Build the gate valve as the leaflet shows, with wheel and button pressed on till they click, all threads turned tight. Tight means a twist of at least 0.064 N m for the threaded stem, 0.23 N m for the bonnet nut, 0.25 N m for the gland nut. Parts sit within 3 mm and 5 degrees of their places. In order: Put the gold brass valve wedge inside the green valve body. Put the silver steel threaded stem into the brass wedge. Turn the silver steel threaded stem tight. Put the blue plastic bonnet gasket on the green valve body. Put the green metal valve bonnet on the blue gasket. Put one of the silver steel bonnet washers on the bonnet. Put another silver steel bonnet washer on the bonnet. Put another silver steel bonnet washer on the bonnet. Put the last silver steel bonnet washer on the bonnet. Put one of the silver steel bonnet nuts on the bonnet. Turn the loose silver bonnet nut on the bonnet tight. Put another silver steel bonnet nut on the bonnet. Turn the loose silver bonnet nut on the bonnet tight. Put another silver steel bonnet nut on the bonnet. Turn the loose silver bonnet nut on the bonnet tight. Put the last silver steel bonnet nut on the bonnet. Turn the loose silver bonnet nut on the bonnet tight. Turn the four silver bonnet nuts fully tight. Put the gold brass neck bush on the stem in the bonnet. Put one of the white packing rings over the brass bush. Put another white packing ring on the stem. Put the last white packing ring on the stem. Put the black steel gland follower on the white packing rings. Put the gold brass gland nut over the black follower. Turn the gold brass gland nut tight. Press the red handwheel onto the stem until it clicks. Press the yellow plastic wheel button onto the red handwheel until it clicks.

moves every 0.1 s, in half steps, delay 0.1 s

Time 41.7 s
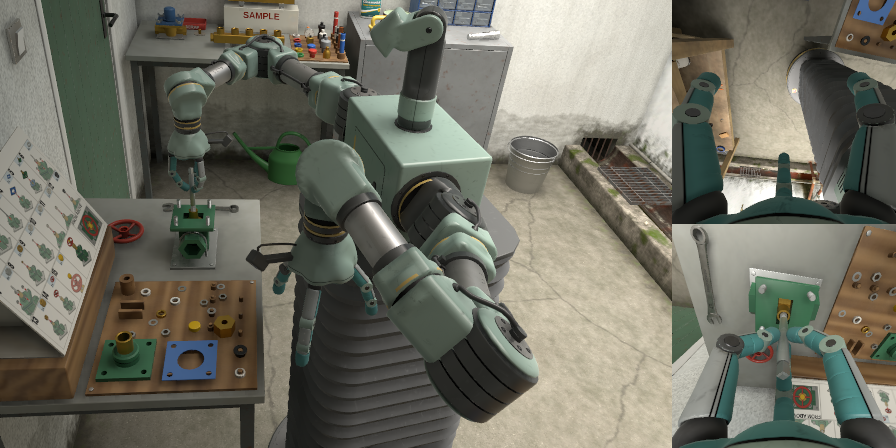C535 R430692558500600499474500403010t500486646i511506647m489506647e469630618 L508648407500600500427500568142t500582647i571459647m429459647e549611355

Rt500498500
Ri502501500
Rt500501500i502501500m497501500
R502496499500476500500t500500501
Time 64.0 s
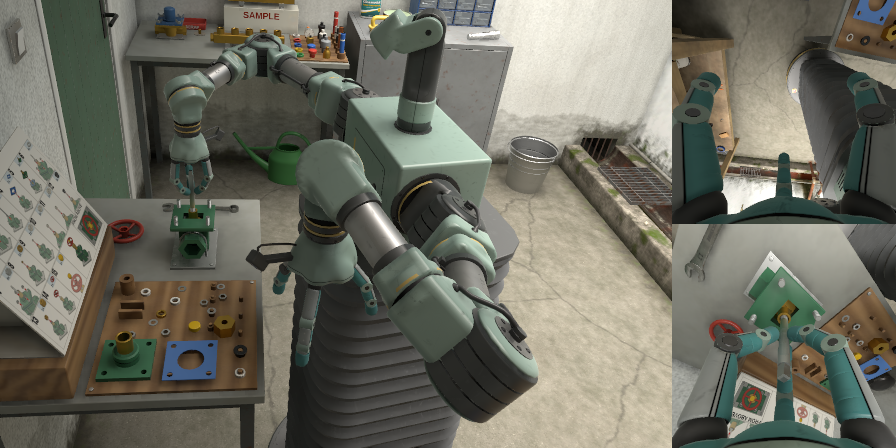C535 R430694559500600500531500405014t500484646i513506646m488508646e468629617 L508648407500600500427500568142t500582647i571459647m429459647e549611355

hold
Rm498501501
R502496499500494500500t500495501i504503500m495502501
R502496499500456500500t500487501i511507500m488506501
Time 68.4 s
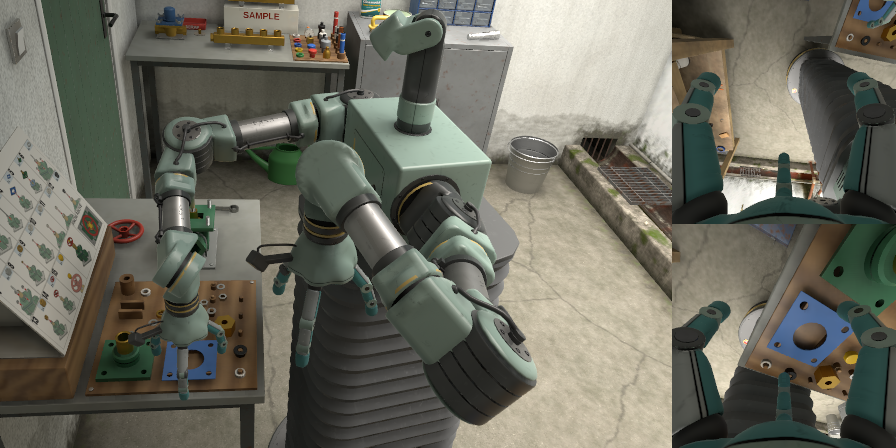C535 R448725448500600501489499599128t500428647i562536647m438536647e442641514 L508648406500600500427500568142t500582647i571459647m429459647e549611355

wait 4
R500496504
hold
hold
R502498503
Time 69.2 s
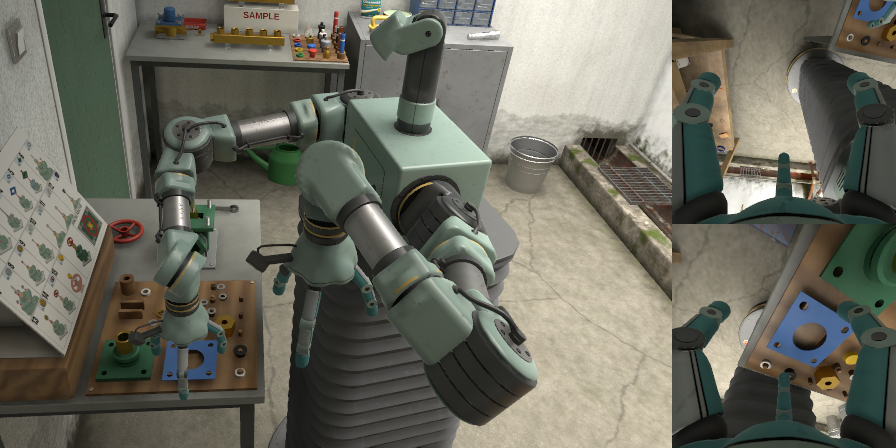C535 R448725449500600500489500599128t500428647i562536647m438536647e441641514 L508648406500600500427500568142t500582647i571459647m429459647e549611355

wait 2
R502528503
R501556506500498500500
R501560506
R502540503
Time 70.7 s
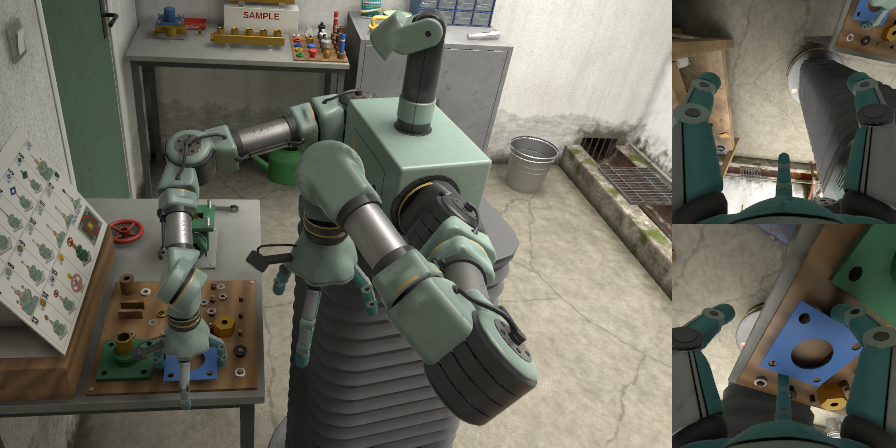C535 R448735449500600500488500599118t500433647i557532646m440533646e442648514 L508648406500600500427500568142t500582647i571459647m429459647e549611355

R501496502t500502500
Rt500503500
Rt500501501i496498501m505498501
Rt500504501i491495501m510495502
Rt500507501i486492501m515492502
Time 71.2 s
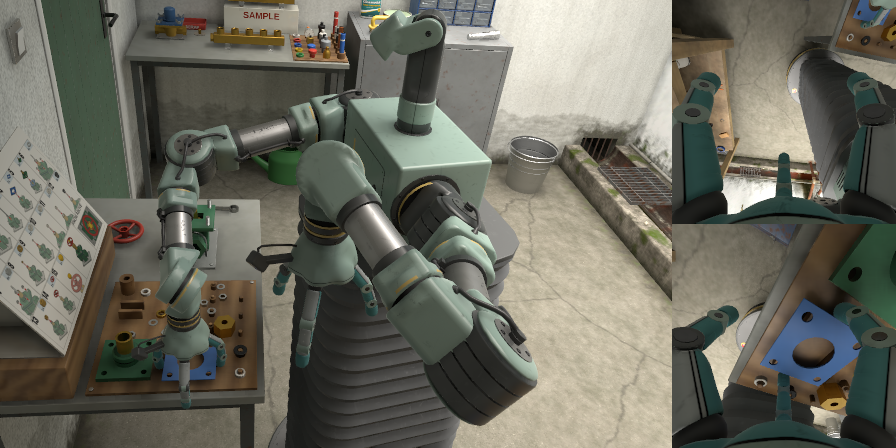C535 R448735449500600500488500599115t500437647i559533647m442533647e442648514 L508648406500600500427500568142t500582647i571459647m429459647e549611355

hold
hold
hold
hold
hold
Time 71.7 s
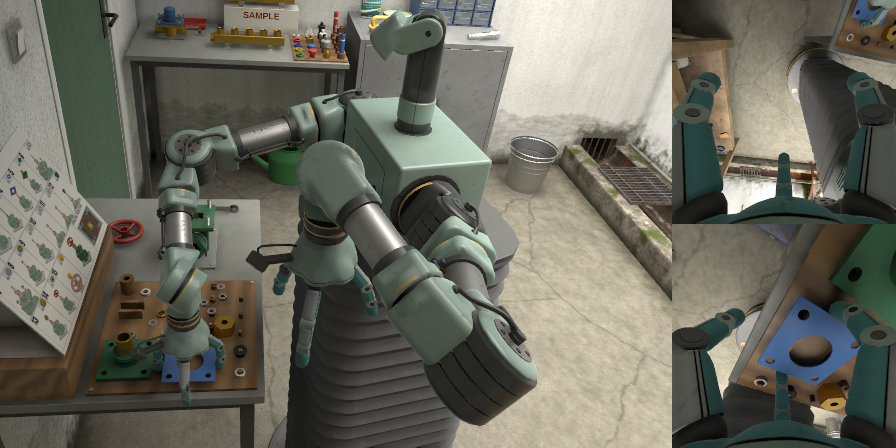C535 R448735449500600500488500599107t500443648i558529647m443528647e442648514 L508648406500600500427500568142t500582647i571459647m429459647e549611355

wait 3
R502492503
R502482503
R501462502
R501450502
R501458502
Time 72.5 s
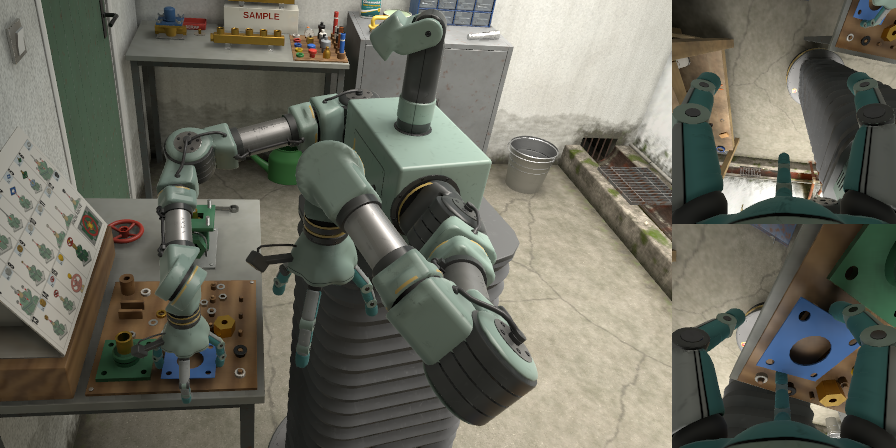C535 R448731449500600500488500599107t500443648i558529647m443528647e442644514 L508648406500600500427500568142t500582647i571459647m429459647e549611355

hold
hold
hold
hold
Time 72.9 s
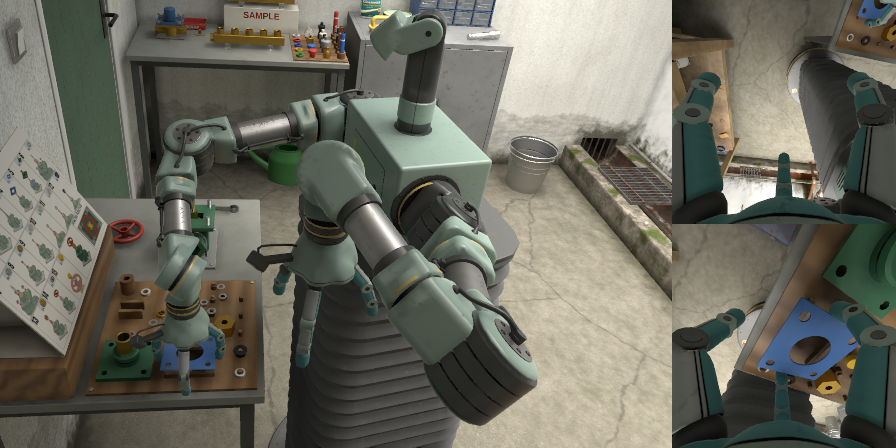C535 R448728449500600500488500599107t500443648i558529647m443528647e441642514 L508648406500600500427500568142t500582647i571459647m429459647e549611355

hold
hold
hold
R496478530
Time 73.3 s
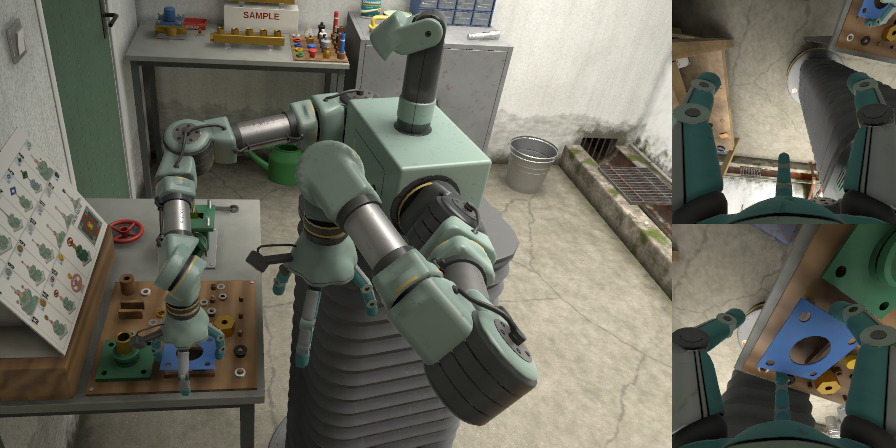C535 R448728449500600500488500599107t500443648i558529647m443528647e441642514 L508648406500600500427500568142t500582647i571459647m429459647e549611355

R492458559502500499500
R486438588504500500500
R485430600504500500500
R486426605504500500500
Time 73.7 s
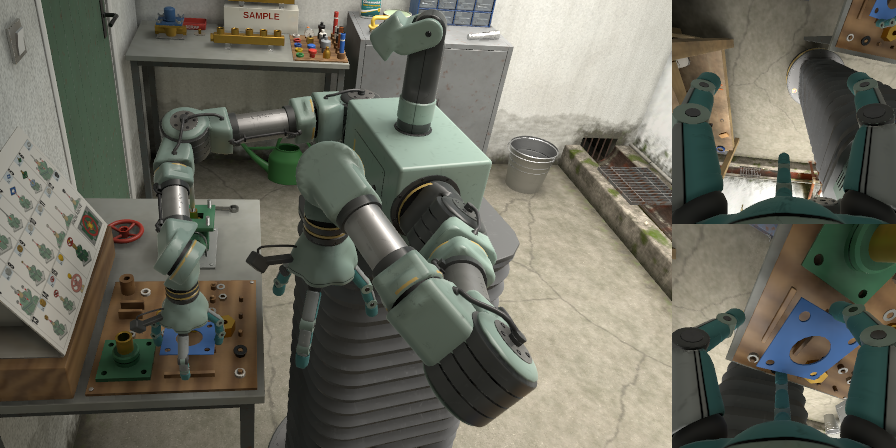C535 R447720459500600502488498599107t500443648i558529647m443528647e437634526 L508648406500600500427500568142t500582647i571459647m429459647e549611355

R487426606504500500500
R487426606506500499500
R484426606
R484426606506502499500
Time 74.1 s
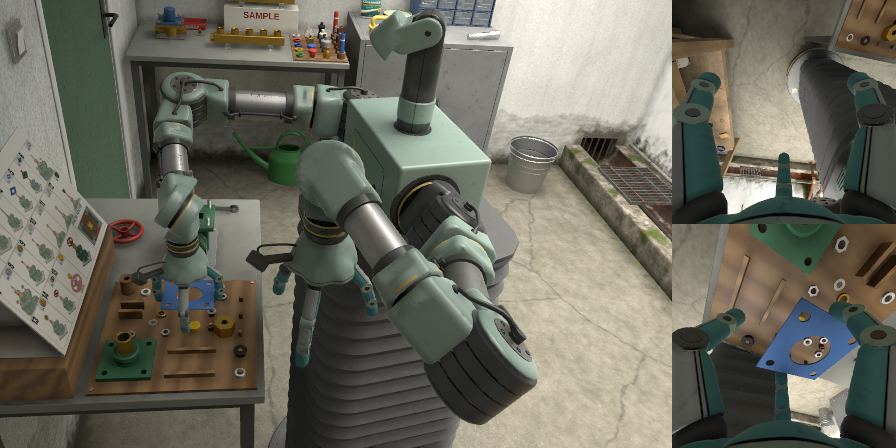C535 R444709476500600504488496599107t500443648i558529647m443528647e436626539 L508648406500600500427500568142t500582647i571459647m429459647e549611355

R484426606
R485426607504500500500
R485426607504500500500
R487428606506500499500
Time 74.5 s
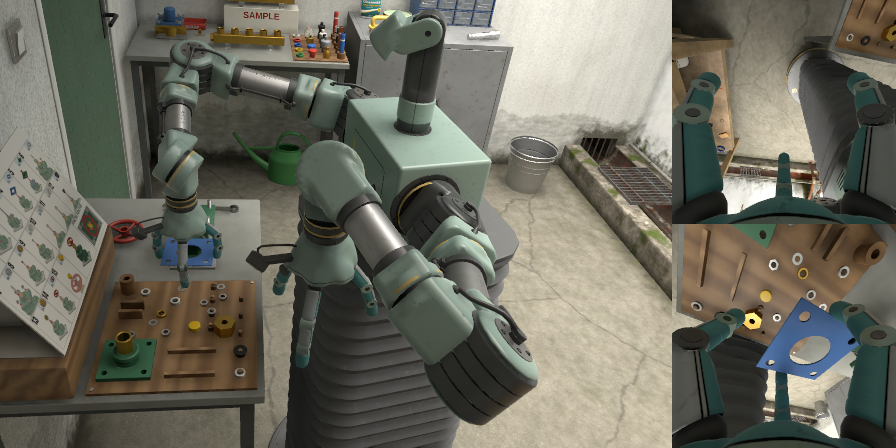C535 R440695497500600506489494599107t500443648i558529647m443528647e439613563 L508648406500600500427500568142t500582647i571459647m429459647e549612355

R486428605506500499500
R484428606506500499500
R483430608
R483438613504500500500
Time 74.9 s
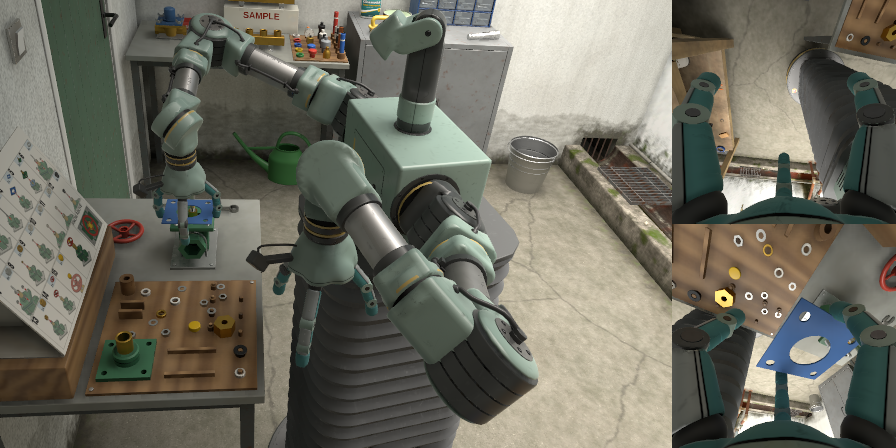C535 R438683513501600509489491599107t500443648i558529647m443528647e444607576 L508648406500600500427500568142t500582647i571459647m429459647e549612355

R484446615505500502500
R483462620507500501500
R482482618
R485522600506500499500
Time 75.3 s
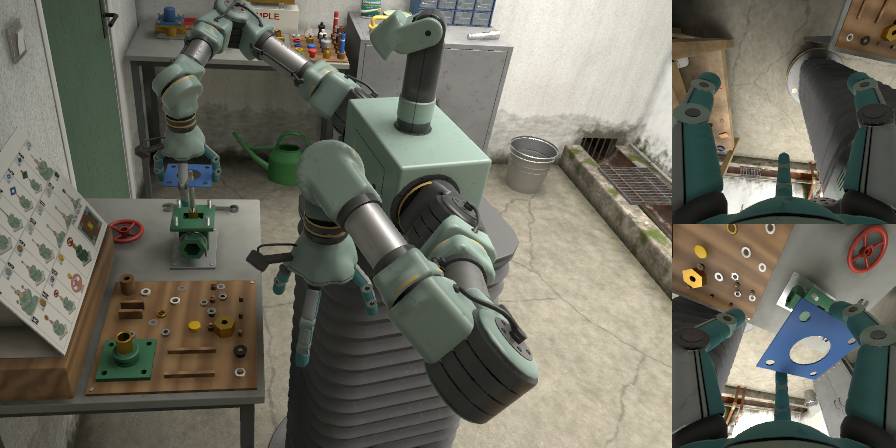C535 R434674534500599512489489599107t500443648i558529647m443528647e454602593 L508648407500600500427500568142t500582647i571459647m429459647e549612355

R489560575
R496596541504500500500
R498612517
R502612503
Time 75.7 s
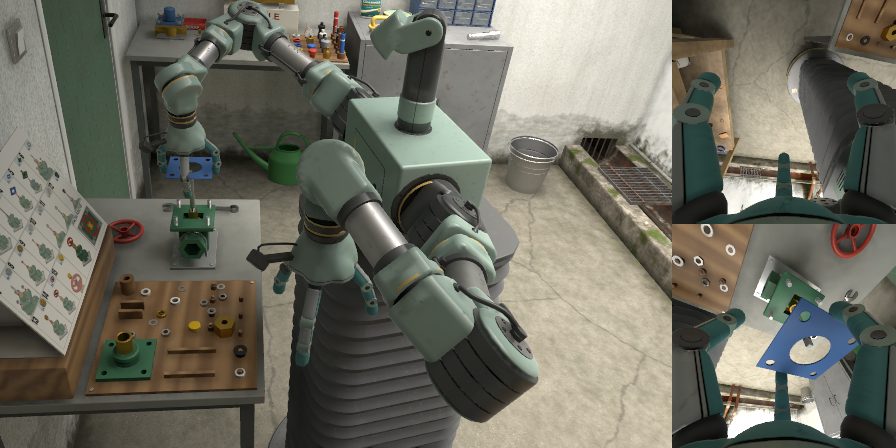C535 R432682549501599514489486598107t500443648i558529647m443528647e459608603 L508648407500600500427500568142t500582647i571459647m429459647e549612355

R502602499
R504582500e479536482
R503564501e483528487
R503536501
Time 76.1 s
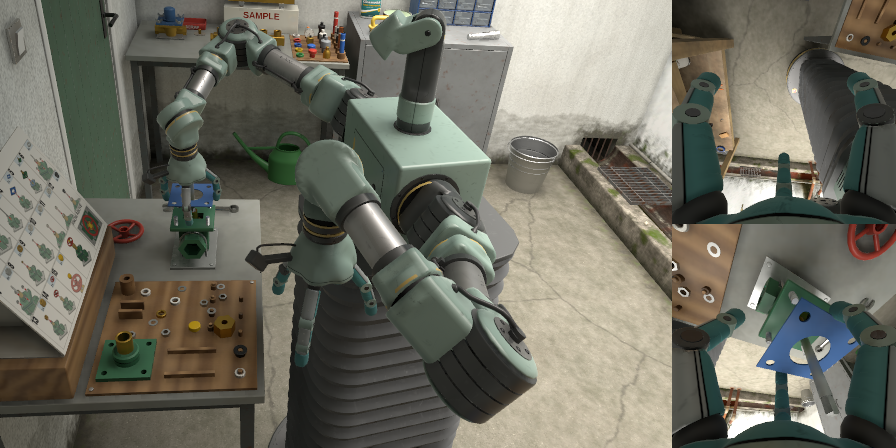C535 R432702549501599515489485598107t500443648i558529647m443528647e455618602 L507648407500600500427500568142t500582647i571459647m429459647e549612355

hold
hold
hold
hold
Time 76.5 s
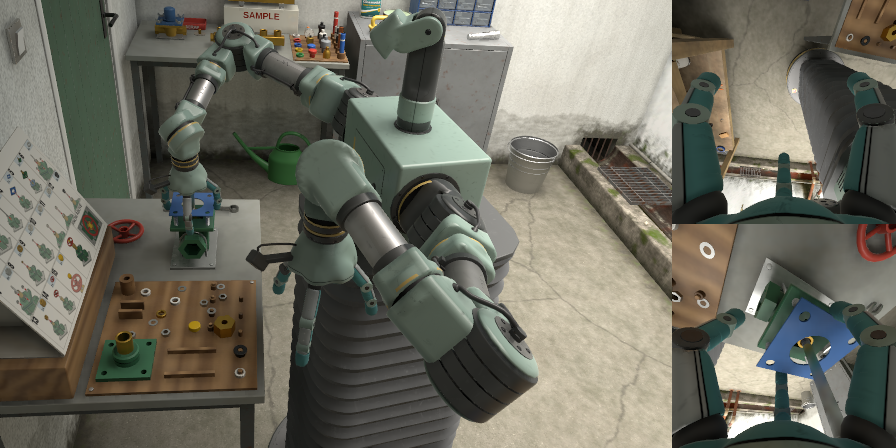C535 R432707549501599515489486598107t500443648i558529647m443528647e454620601 L508648407500600500427500568142t500582647i571459647m429459647e549611355

hold
hold
R502496499
hold
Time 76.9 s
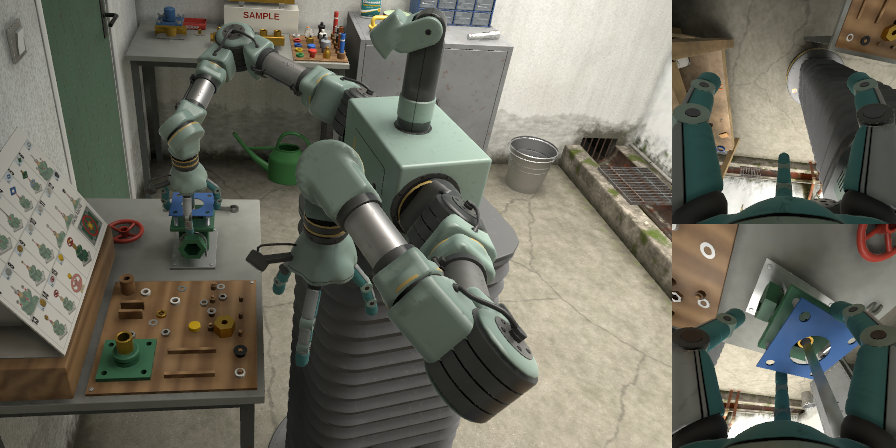C535 R432706549501599514489486598107t500443648i558529647m443528647e454620601 L508648407500600500427500568142t500582647i571459647m429459647e549611355

hold
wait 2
R502500499502498499500
R503502498
R504506500
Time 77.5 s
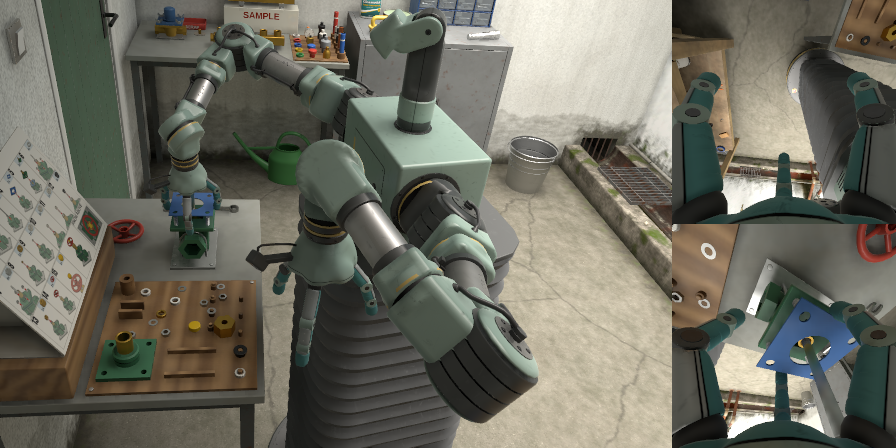C535 R432706549501599515489486598107t500443648i558529647m443528647e454620601 L508648407500600500427500568142t500582647i571459647m429459647e549611355

R503508501
R503510501
R503512501
R503512501
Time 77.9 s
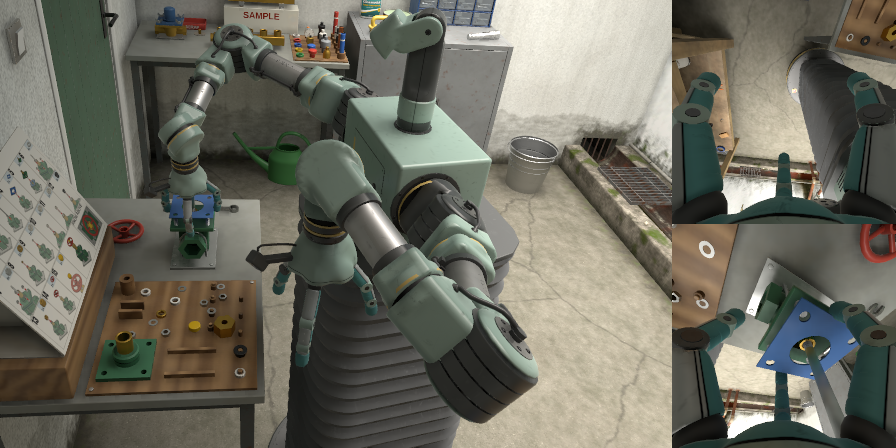C535 R432708549501599515488485598107t500443648i558529647m443528647e453621600 L508648407500600500427500568142t500582647i571459647m429459647e549611355

R501510502
R501510502
R503510501
R502512499e494518494
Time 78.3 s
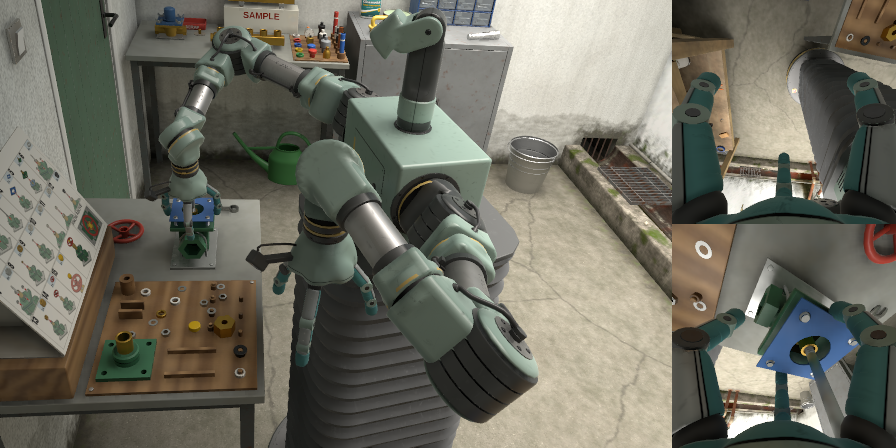C535 R432711549501599515488485598107t500443648i558529647m443528647e452622600 L508648407500600500427500568142t500582647i571459647m429459647e549611355

R502512499e495522496
R503512501e497522499
R504510502e497514499
R501508502e496510498
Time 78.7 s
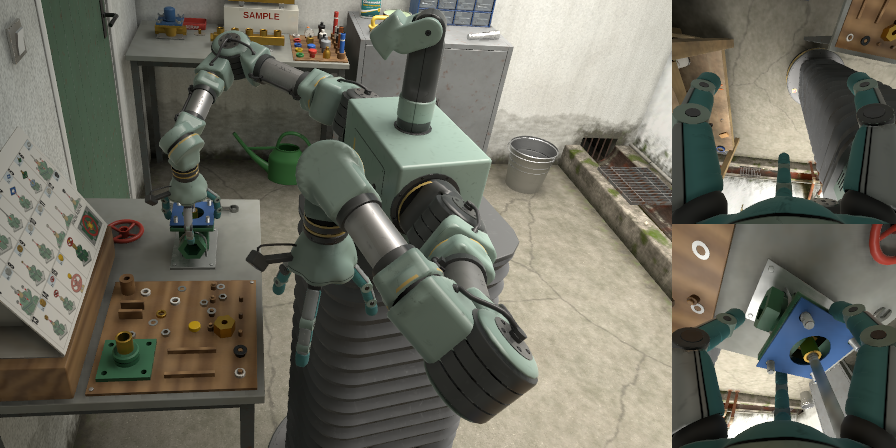C535 R432713549501599515488485598107t500443648i558529647m443528647e452625600 L508648407500600500427500568142t500582647i571459647m429459647e549611355

R503506501e496508493
R503504501
hold
R501494502
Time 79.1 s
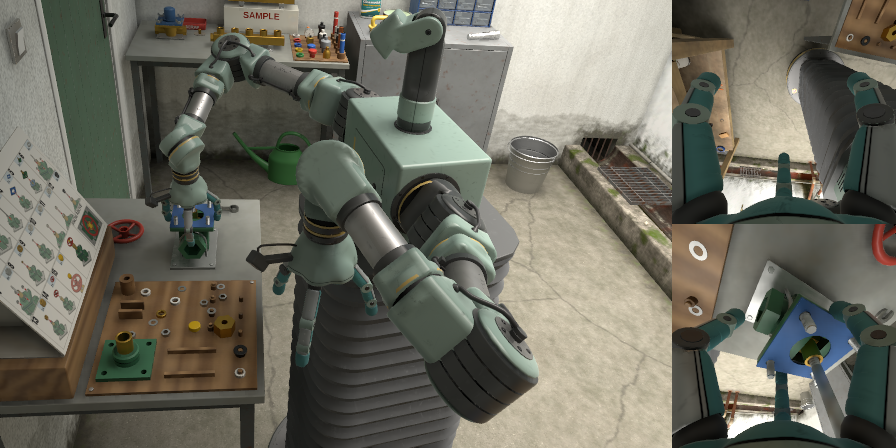C535 R432715549501599515488485598107t500443648i558528647m443528647e452626600 L508648407500600500427500568142t500582647i571459647m429459647e549612355

hold
hold
L503498501
hold
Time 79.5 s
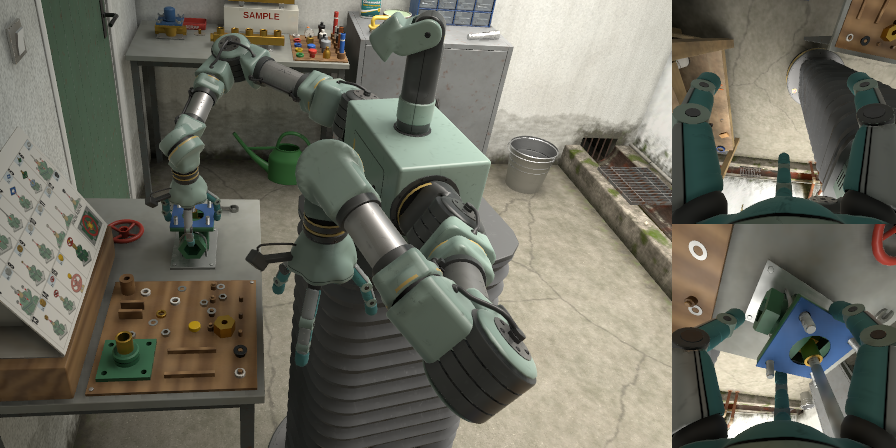C535 R432714549501599515488485598107t500443648i558528647m443528647e452626600 L507648407500600500427500568142t500582647i571459647m429459647e549612355

hold
Rt500499500i489498501m511498500
Rt500493500i496501501m504502501
Rt500487499i502505500m497506500
Rt500486499i505507500m494507500
Ri505507499m495508499
Ri503506500
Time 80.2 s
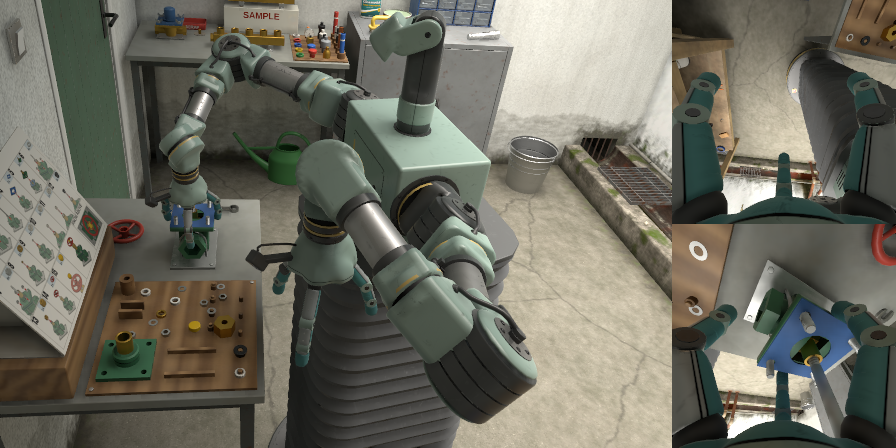C535 R432714549501599515488485598123t500430647i561533647m439533647e452626600 L507648406500600500427500568142t500582647i571459647m429459647e549612355

R503498501i501502500m499502499
hold
Ri499499500
hold
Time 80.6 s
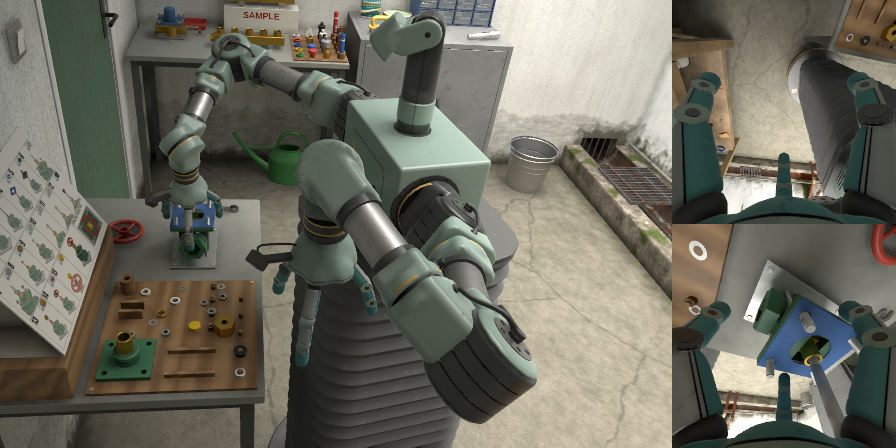C535 R432714549501599515488485598129t500428647i563536647m438536646e452626600 L507648407500600500427500568142t500582647i571459647m429459647e549612355

R502480499t500510500i493496500m507495500
R502446496t500512500i490494500m511494500
R503410494i490494500m511494500
R503384494t500506500i490494500m511494500
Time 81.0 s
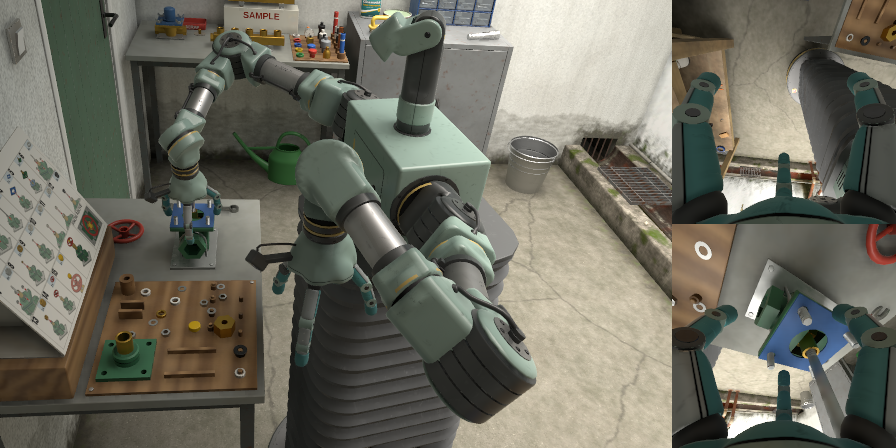C535 R432709548501599515488485598111t500437647i556532647m445532646e453624600 L507648407500600500427500568142t500582647i571459647m429459647e549612355

R503372494t500504500i490494500m511494500
R502368496t500504500i490494500m511494500
R501374490t500506500i490494500m511494500
R498384476t500508500i490494500m510494500
